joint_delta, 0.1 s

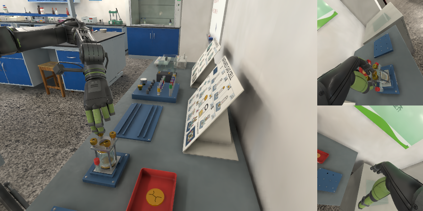R joints 117 37 -76 94 83 -98 56, 501 -148 424, 0 0 -100, 100 0 0, 96, tips 15 -12 123, 21 106 124, 4 106 125, -13 107 122, -28 104 102. L joints 105 80 -111 119 96 -42 -20, 434 276 148, 14 0 -99, -61 79 -8, 25, tips 15 -27 125, 24 -67 126, 6 -67 125, -10 -40 66, -21 -39 60. Torso joints 447. Base. Camera 787 -55 467, -38 79 -48, 90 44 1

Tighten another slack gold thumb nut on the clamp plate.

R500500500501500500500500 L494505495569265488831501t500500500i500500500m500499500r500500500l500500500 B500500500
